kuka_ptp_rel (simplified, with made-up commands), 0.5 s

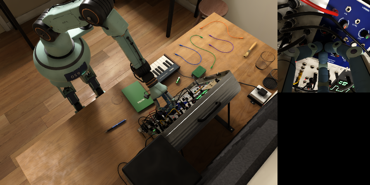R joints -25 45 106 36 -41 -102, 634 210 151, 86 0 -50, 5 99 9, 5, tips 0 -11 145, 8 6 145, -10 4 145. Torso joints 292. Base. Camera 880 -187 1099, -39 31 -87, 66 75 -3

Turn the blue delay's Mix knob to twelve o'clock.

PTP_REL {A1 -0.03, A2 0.24, A3 -0.01, A4 -0.17, A5 -0.54, A6 14.90}
GRIP(0.0)
